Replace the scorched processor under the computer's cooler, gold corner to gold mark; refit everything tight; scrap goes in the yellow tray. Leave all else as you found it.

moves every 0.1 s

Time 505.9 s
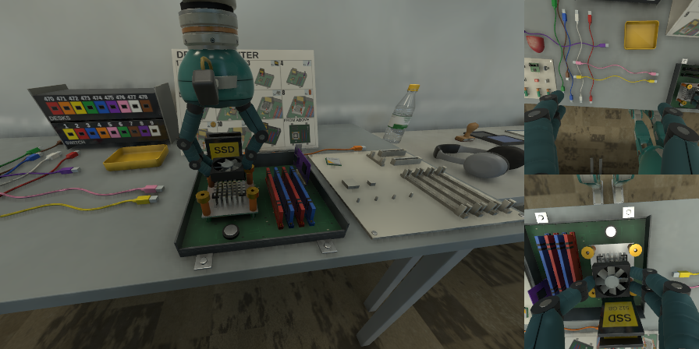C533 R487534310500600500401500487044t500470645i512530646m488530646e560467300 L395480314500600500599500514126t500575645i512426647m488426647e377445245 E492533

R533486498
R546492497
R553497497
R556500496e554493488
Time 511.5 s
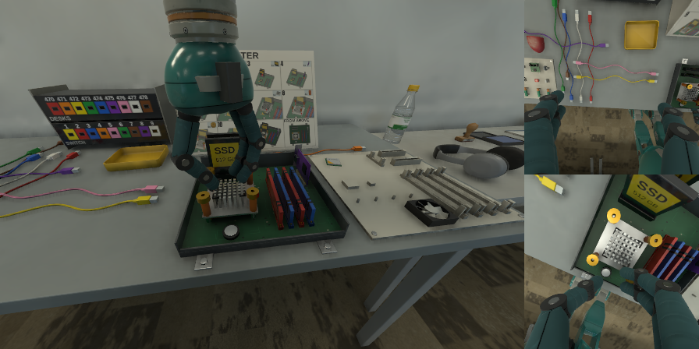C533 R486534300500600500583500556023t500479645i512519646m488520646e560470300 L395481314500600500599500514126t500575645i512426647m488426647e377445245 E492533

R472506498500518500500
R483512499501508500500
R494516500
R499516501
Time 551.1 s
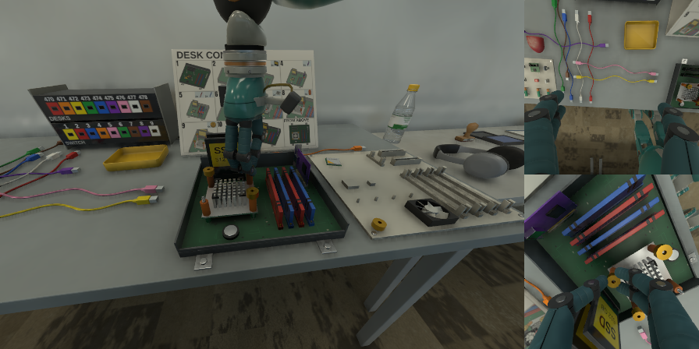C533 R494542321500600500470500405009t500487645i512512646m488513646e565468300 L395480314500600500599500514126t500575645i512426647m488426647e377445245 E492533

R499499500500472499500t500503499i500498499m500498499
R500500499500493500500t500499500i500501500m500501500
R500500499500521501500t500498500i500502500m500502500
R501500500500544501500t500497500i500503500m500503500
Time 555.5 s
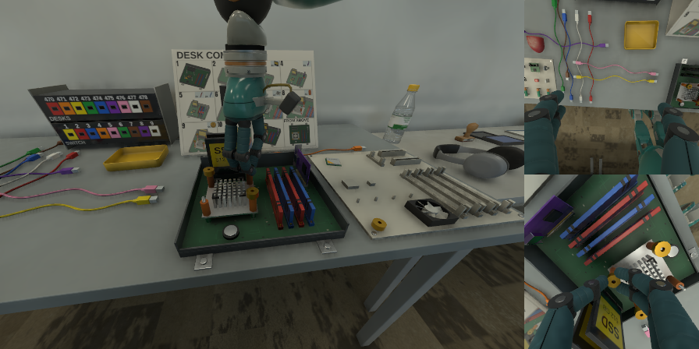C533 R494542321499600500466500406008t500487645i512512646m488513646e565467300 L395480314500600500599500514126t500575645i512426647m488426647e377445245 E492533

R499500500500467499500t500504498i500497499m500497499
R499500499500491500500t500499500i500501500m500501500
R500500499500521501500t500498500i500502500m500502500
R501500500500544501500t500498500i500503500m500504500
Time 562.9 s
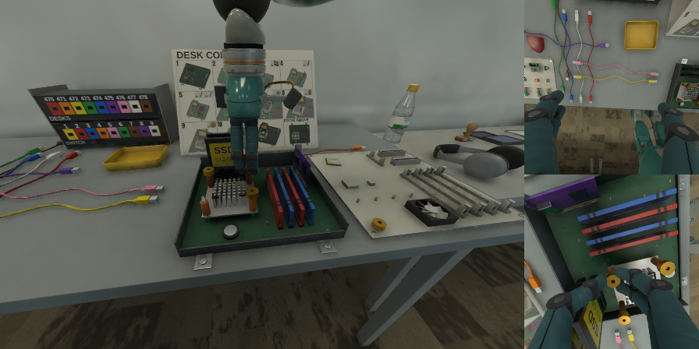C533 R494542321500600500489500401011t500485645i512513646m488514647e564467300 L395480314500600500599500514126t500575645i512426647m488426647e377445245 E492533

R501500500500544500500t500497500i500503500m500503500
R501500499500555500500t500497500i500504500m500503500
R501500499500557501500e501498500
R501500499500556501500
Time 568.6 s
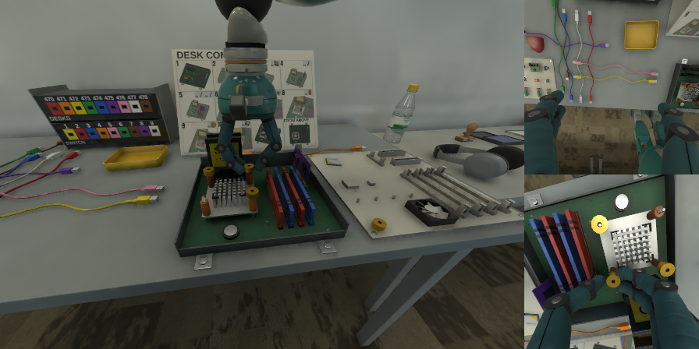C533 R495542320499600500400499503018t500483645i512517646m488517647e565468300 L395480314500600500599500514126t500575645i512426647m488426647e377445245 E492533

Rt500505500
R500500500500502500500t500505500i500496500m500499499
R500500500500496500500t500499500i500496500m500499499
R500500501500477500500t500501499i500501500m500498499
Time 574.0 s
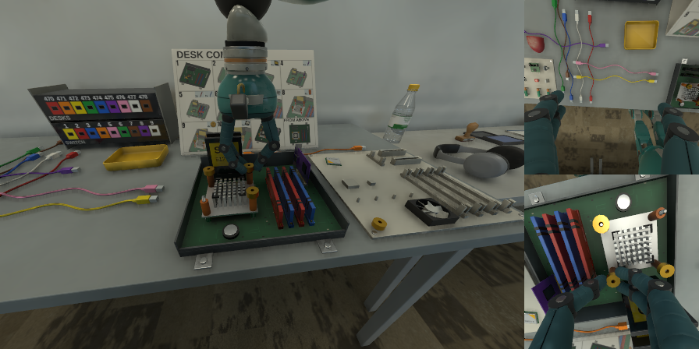C533 R495541321500600500400500491011t500485646i512513648m488513647e565467300 L395480314500600500599500514126t500575645i512426647m488426647e377445245 E492533

R500500501500446499500t500513493i500491495m500488495e499498500
R500500501500444499500t500515492i500488494m500487494
R499500501500443499500t500515493i500488495m500486495
R499499501500444500500e499499500
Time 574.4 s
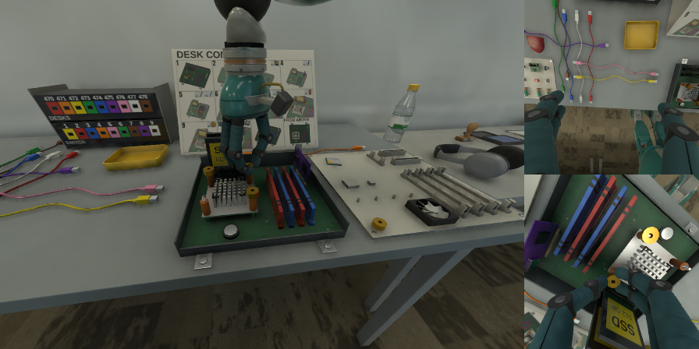C533 R495541321500600500431500427008t500487645i512512646m488512647e565467300 L395480314500600500599500514126t500575645i512426647m488426647e377445245 E492533

R499499500500444500500t500516493m500486495
R499499500500447499500t500510496i500493497m500491497
R499500500500467499500t500503499i500497499m500497499
R500500500500492500500t500499500i500501500m500501500
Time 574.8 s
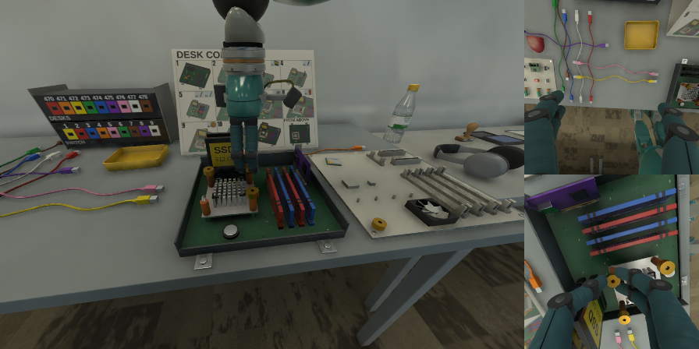C533 R494541321500600500494500400010t500486646i512512647m488512647e564467300 L395480314500600500599500514126t500575645i512426647m488426647e377445245 E492533

R501500500500521500500t500498500i500502500m500502500e501497500
R501500500500544500500t500497500i500503500m500503500
R501500500500554500500t500497500i500504500m500504500
R501500499500556501500t500497499i500504499m500503499
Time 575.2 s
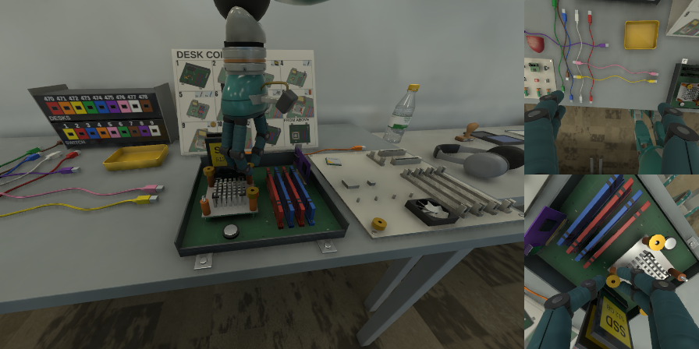C533 R495541321500600500436500423017t500482646i512516647m488516647e565467300 L395480314500600500599500514126t500575645i512426647m488426647e377445245 E492533

R501500499500556501500t500499499e501498500
R501500499500556500500t500499500i500502500m500502500
R500500499500556500500m500501500
R499500499500552501500t500503501i500498501m500496500
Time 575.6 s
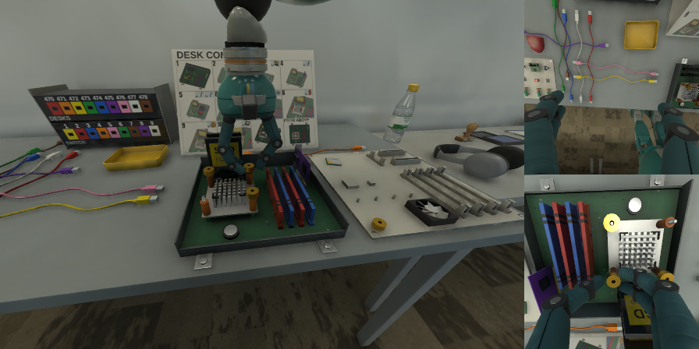C533 R495541321500600500401500485020t500481645i512518646m488518647e565467300 L395480314500600500599500514126t500575645i512426647m488426647e377445245 E492533

R500500499500533500500t500504501i500496501m500495500
R501500500500513500500t500505500i500495500m500495500
Rt500506500i500494500m500495500
R500500500500496500500t500506500i500494500m500499500
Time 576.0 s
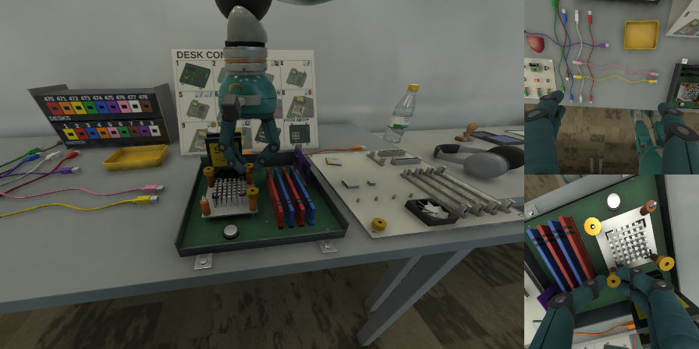C533 R495541320500600500401500514011t500486646i512514647m488514647e565467300 L395480314500600500599500514126t500575645i512426647m488426647e377445245 E492533

R500500500500476500500t500504499i500498499m500497499e499496500
R500500501500456499500t500510495i500493496m500491496
R500500501500446499500t500516491i500489494m500487494
R499500501500444500500t500517491i500487494m500485494
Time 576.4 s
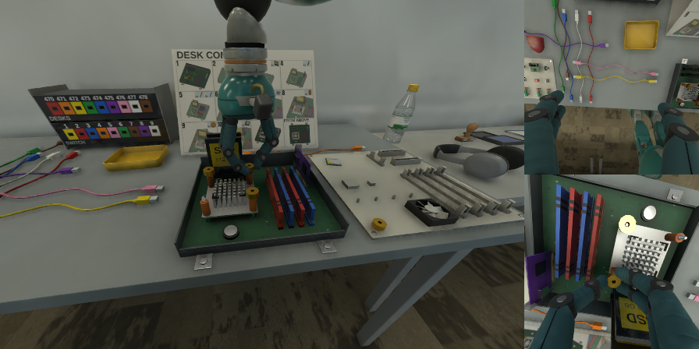C533 R495542321500600500412500453008t500488645i512512646m488513646e565467300 L395480314500600500599500514126t500575645i512426647m488426647e377445245 E492533

R499500501500443500500t500516492m500486494e499498500
R499499500500443500500
R498499500500444499500m500487495
R498499500500448499500t500512495i500491497m500490497
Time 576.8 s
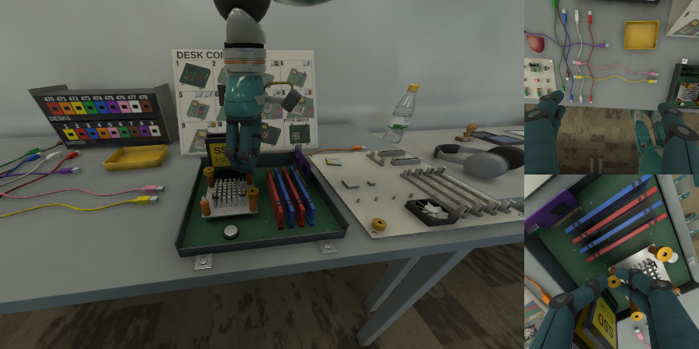C533 R494542321500600500476500403008t500488645i512512646m488512646e565467300 L395480314500600500599500514126t500575645i512426647m488426647e377445245 E492533

R499499499500467500500t500504498i500497499m500497499
R500499499500491500500t500499500i500501500m500501500
R500500499500520500500t500498500i500502500m500502500e500497500
R501500500500544500500t500498500i500503500m500503500
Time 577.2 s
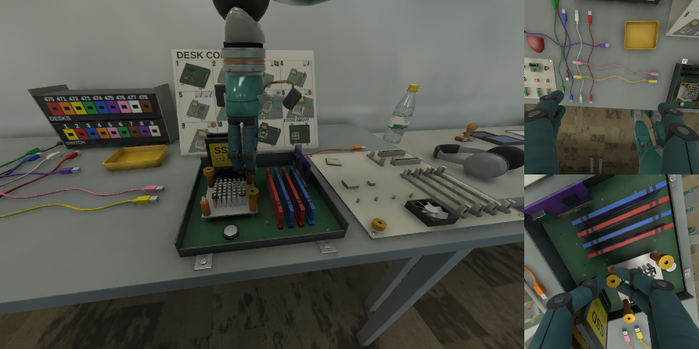C533 R494541321500600500473500404013t500484646i512514646m488514647e564467300 L395480314500600500599500514126t500575645i512426647m488426647e377445245 E492533

R501500500500555501500t500497500i500504500m500504500
R501500499500557501500i500504500e502499500
R501500499500556500500
R501500499500556500500t500498500i500501500
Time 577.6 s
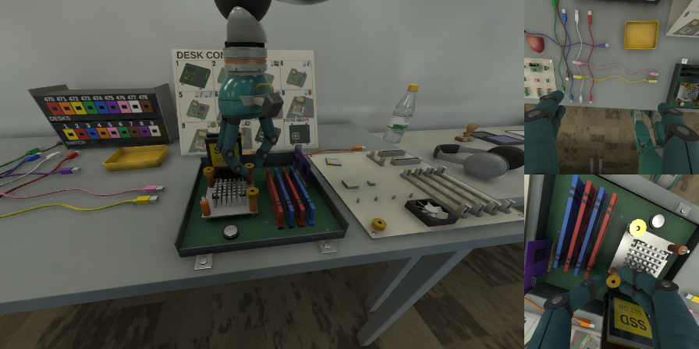C533 R495541321500600500411500455019t500482646i512518646m488518647e565467300 L395480314500600500599500514126t500575645i512426647m488426647e377445245 E492533

R500500499500557501500m500501500
R500500499500553501500t500505500i500497501m500495500e500498500
R500500500500533500500i500496501
R500500500500512500500t500506500i500495500m500494500
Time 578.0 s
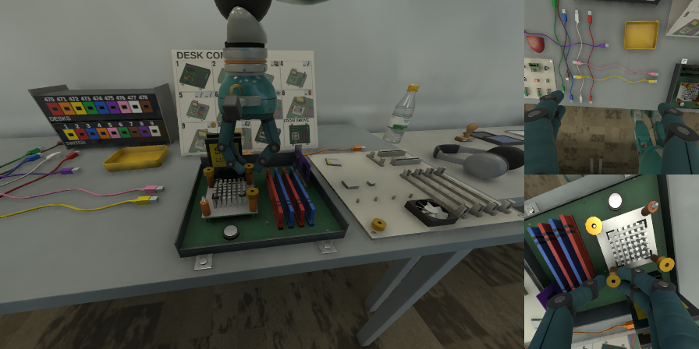C533 R495542320500600500401500514013t500485646i512515647m488514647e565467300 L395480314500600500599500514126t500575645i512426647m488426647e377445245 E492533

Rt500506500i500494500m500494500
R500500500500500500500t500501499i500494499m500499499
Rt500505498i500497499m500496499
Rt500512494i500493496m500491496
Rt500514494i500491496m500489496
hold
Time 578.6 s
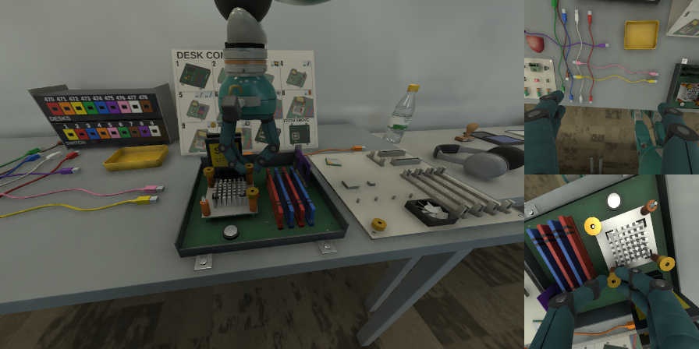C533 R495542320500600500401500515009t500487645i512512647m488513647e565467300 L395480314500600500599500514126t500575645i512426647m488426647e377445245 E492533

R500499500500496500500
R500500500500477500500
R500500501500456500500
R499499501500446499500
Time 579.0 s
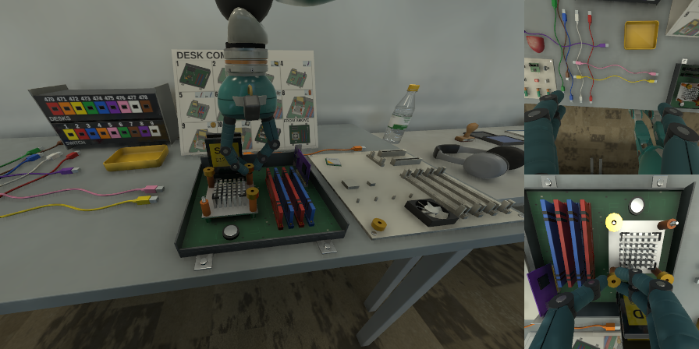C533 R495542321499600500404500472008t500487645i512513647m488512647e565467300 L395480314500600500599500514126t500575645i512426647m488426647e377445245 E492533

R499499501500444499500e498498501
R499500500500443499500
R499500500500443500500
R499499500500444500500
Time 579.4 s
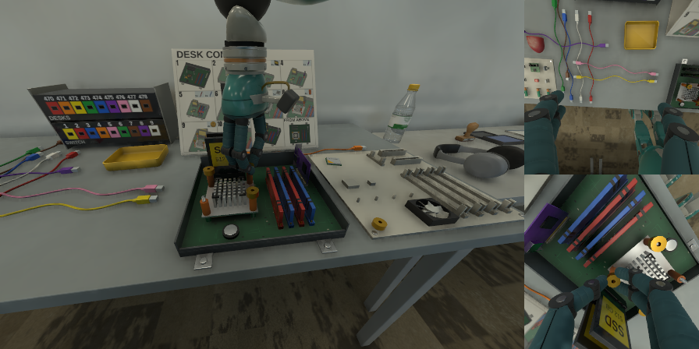C533 R494541321499600500457500410008t500487645i512512647m488512647e565467300 L395480314500600500599500514126t500575645i512426647m488426647e377445245 E492533

R499500500500447499500t500510496i500493497m500492497e498498500
R499500500500467499500t500504499i500497499m500497499
R500499499500491500500t500499500i500501500m500501500
R501500499500521500500t500498500i500502500m500502500
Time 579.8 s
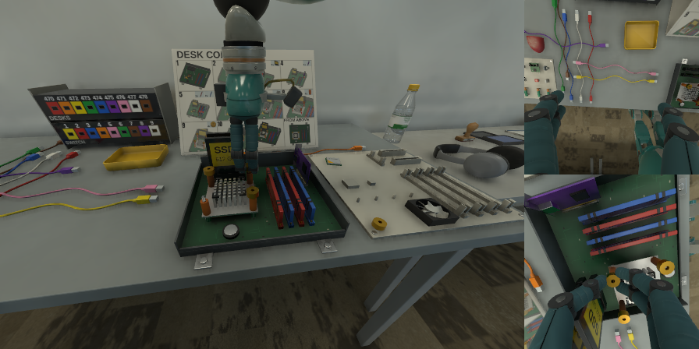C533 R494541321500600500493500400011t500486646i512513647m488513647e564466300 L395480314500600500599500514126t500575645i512426647m488426647e377445245 E492533

R501500500500544500500t500497499i500503500m500504500
R501500500500554501500t500497499i500505500m500504500e501499500
R501500499500556501500t500496500i500505500m500504500
R501500499500557500500t500497500i500503500
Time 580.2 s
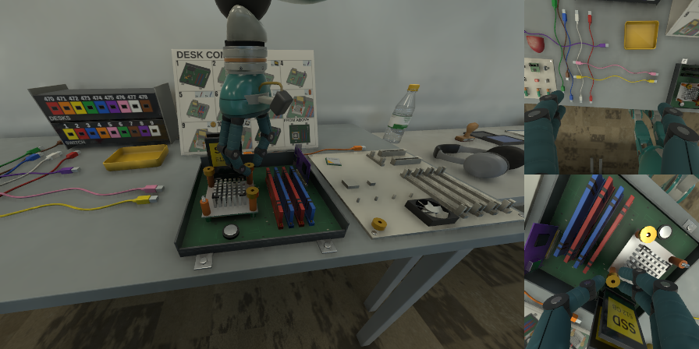C533 R495541321500600500422500438020t500481646i512518647m488518647e565467300 L395480314500600500599500514126t500575645i512426647m488426647e377445245 E492533

R501500499500557500500t500499500i500501500e500499500
R500500500500556500500
R500500500500552501500t500504500i500495500m500495500
R500500499500534501500t500505500m500494500
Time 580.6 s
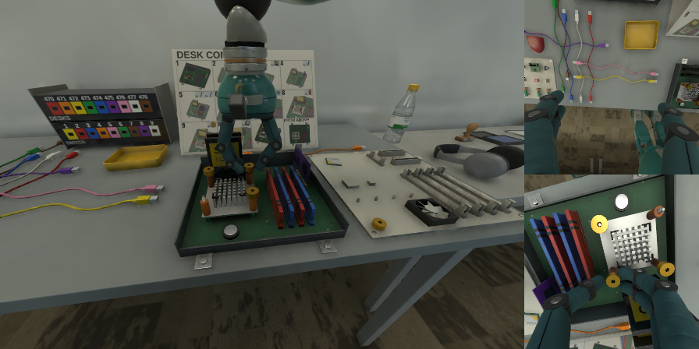C533 R495541320500600500400500510017t500482646i512517647m488517647e565467300 L395480314500600500599500514126t500575645i512426647m488426647e377445245 E492533

R500500499500513500500t500505500i500495500m500494500
R500500500t500505500i500494500m500494500
R500500500500496500500t500501500i500494500m500498499
R500500501500476500500t500502499i500499499m500497498e500497500
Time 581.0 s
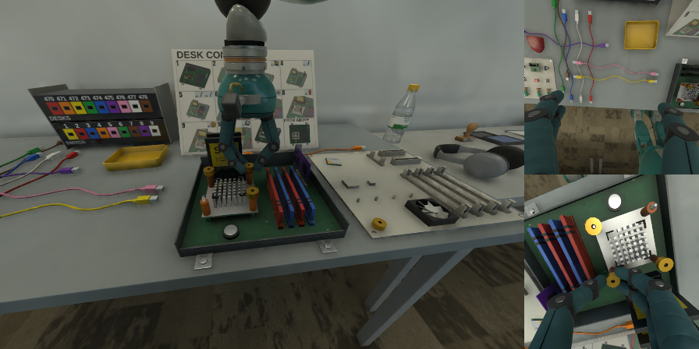C533 R495541320500600500400500509011t500485646i512512648m488513647e565467300 L395480314500600500599500514126t500575645i512426647m488426647e377445245 E492533

R501501501500456499500t500508496i500495497m500493497
R500500501500446499500t500515494i500491496m500488496
R500500501500444500500t500517492i500486494m500486494
R499500501500443500500e500498500
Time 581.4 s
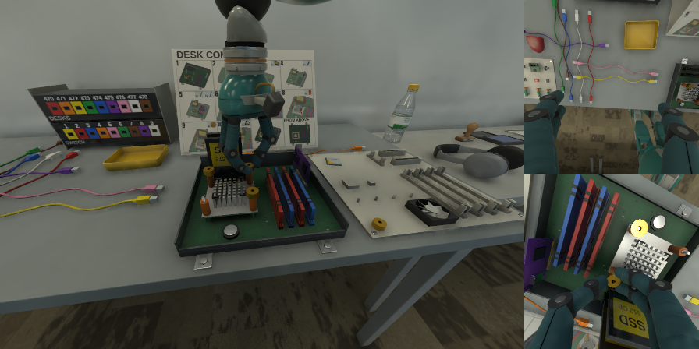C533 R495541321500600500423500436008t500487645i512512646m488512647e565467300 L395480314500600500599500514126t500575645i512426647m488426647e377445245 E492533

R499500500500443500500
R499499500500443499500m500487495
R499499500500448499500t500512494i500491496m500490496
R499499500500467500500t500504498i500497499m500497499
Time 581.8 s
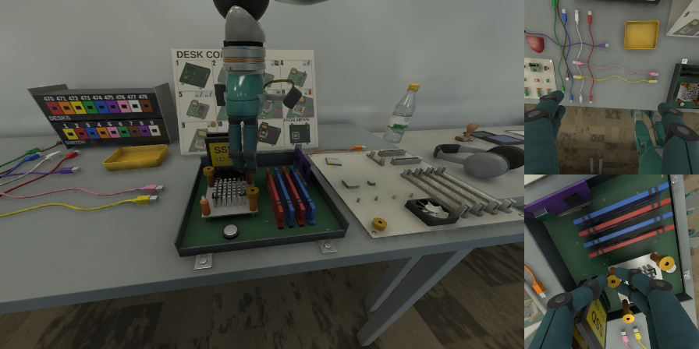C533 R494541321500600500491500400008t500486645i512512646m488512646e564467300 L395480314500600500599500514126t500575645i512426647m488426647e377445245 E492533

R500500500500492500500t500499500i500501500m500501500
R501500500500521500500t500498500i500502500m500502500e500496500
R501500500500544500500t500497500i500503500m500503500
R501500500500555500500t500497500i500504500m500504500
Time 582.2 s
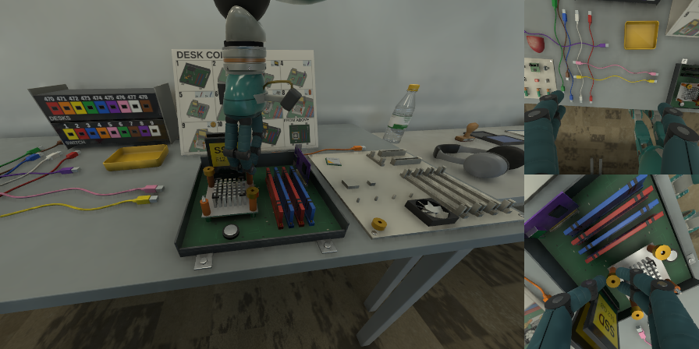C533 R495541321500600500454500411015t500483645i512515646m488515647e564466300 L395480314500600500599500514126t500575645i512426647m488426647e377445245 E492533

R501500499500556501500i500504500
R501500499501556501500e501498500
R501500499500556500500m500502500
R500500499500557500500t500499500i500501500
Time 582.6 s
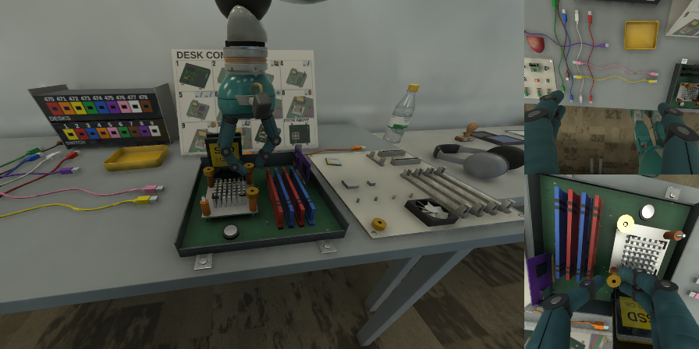C533 R495541321500600500403500475019t500482645i512518646m488518647e565467300 L395480314500600500599500514126t500575645i512426647m488426647e377445245 E492533

R499500499500553501500t500504500i500496500m500495500
R500500499500533500500i500495500e500498500
R501500500500512500500t500505500m500494500
Rt500505500i500495500m500497500
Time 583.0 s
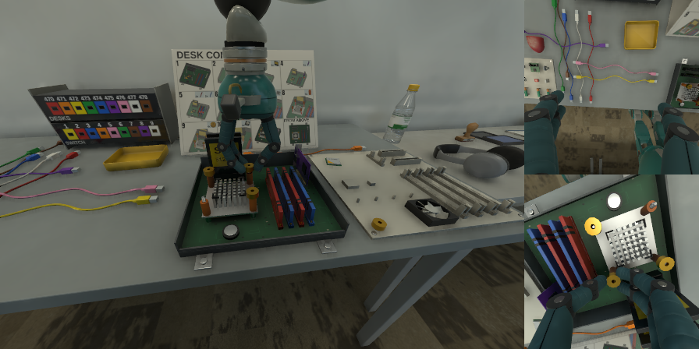C533 R495541320500600500401500514012t500485645i512514647m488514647e565466300 L395480314500600500599500514126t500575645i512426647m488426647e377445245 E492533

R500500500500496500500t500501500i500499500m500498499
R500500501500477500500t500506497i500495498m500493497
R500500501500456500500t500512494i500490496m500488495
R500500501500446499500t500516492i500487494m500486494
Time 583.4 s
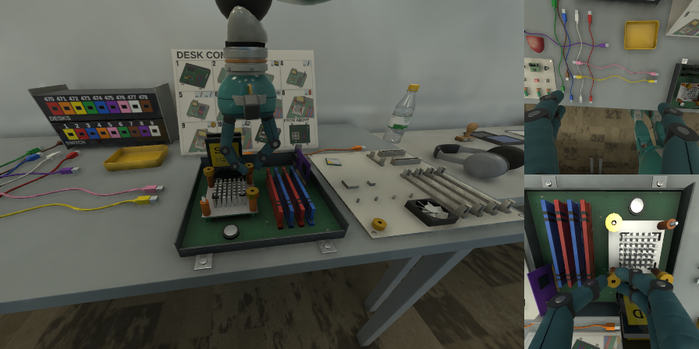C533 R495541321500600500404500471009t500487645i512513646m488513647e565467300 L395480314500600500599500514126t500575645i512426647m488426647e377445245 E492533

R499500501500444499500e498498500
R499499501500444499500t500516493
R499499500500443500500
R499499500500443500500
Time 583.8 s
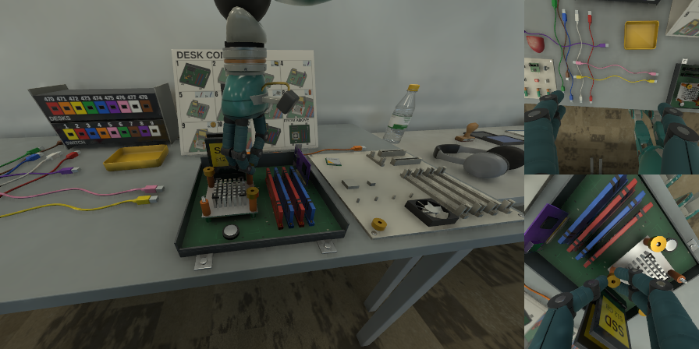C533 R495541321500600500447500415008t500487645i512512646m488512646e565467300 L395480314500600500599500514126t500575645i512426647m488426647e377445245 E492533

R499499500500447499500t500512495i500491497m500490497e498497500
R499499500500467499500t500504498i500497499m500497499
R500499500500491500500t500499500i500501500m500501500
R500500499500521501500t500498500i500502500m500502500
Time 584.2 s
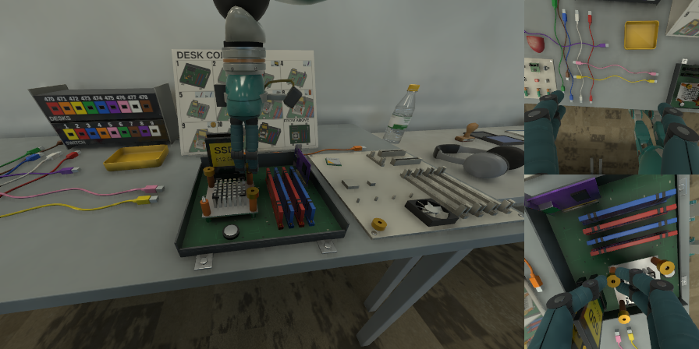C533 R494541321500600500490500401011t500485645i512513646m488514647e564467300 L395480314500600500599500514126t500575645i512426647m488426647e377445245 E492533

R501500499500544501500t500497500i500503500m500503500
R501500500500555500500t500497500i500503500m500503500e501499500
R501500500500556500500i500503500
R501500499500556500500
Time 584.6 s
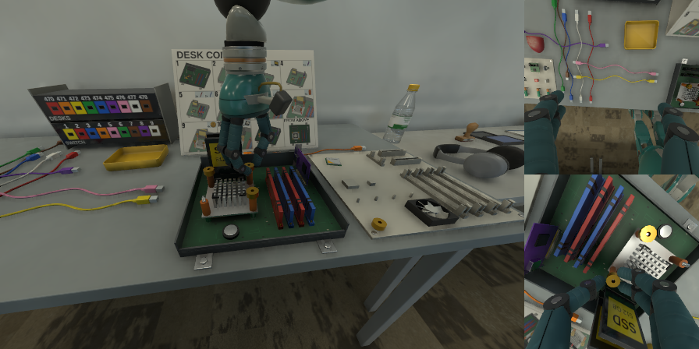C533 R495541321500600500422500437018t500482645i512516646m488517647e565467300 L395480314500600500599500514126t500575645i512426647m488426647e377445245 E492533

R501500499500556501500m500501500e501499500
R501500499500556501500t500499500i500501500m500501500
R500500499500553500500t500504500i500496500m500495500
R500500499500534500500
